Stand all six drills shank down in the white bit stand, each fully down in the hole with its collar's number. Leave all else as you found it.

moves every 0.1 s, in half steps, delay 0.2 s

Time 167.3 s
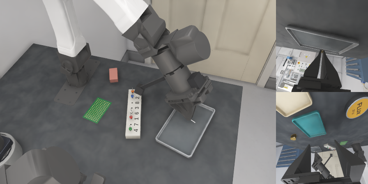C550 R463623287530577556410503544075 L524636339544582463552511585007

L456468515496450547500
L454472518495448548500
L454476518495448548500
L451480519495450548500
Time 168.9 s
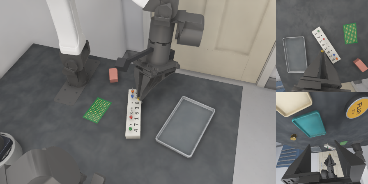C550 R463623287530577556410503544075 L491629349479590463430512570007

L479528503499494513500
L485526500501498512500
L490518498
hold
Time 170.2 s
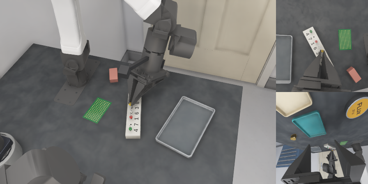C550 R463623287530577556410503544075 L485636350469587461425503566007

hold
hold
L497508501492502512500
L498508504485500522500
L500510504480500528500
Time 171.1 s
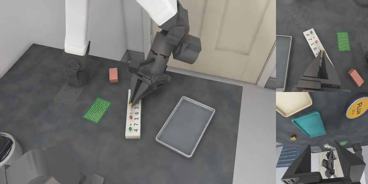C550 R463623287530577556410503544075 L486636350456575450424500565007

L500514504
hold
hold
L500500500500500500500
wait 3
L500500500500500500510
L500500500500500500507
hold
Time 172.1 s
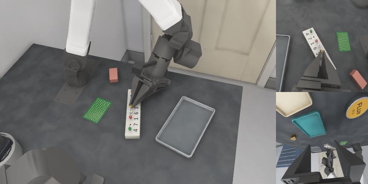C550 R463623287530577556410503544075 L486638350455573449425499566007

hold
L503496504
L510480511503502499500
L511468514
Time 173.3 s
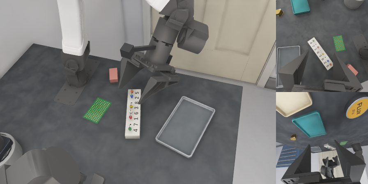C550 R463623287530577556410503544075 L485618345459580457438511578075

L466456420499530473500
L468482428499524478500
L474508446499516484500
L485522466
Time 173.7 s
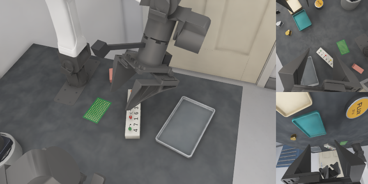C550 R463623287530577556410503544075 L480610332465586463455519587075

hold
L495510496
hold
hold
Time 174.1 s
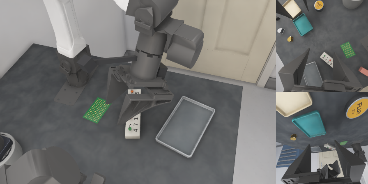C550 R463623287530577556410503544075 L479613327467587463459522589075

hold
hold
hold
hold
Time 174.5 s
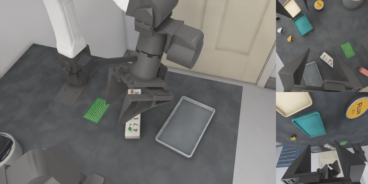C550 R463623287530577556410503544075 L479613327467587463459522589075

hold
hold
hold
hold
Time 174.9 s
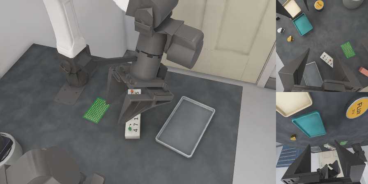C550 R463623287530577556410503544075 L479613327467587463459522589075

done
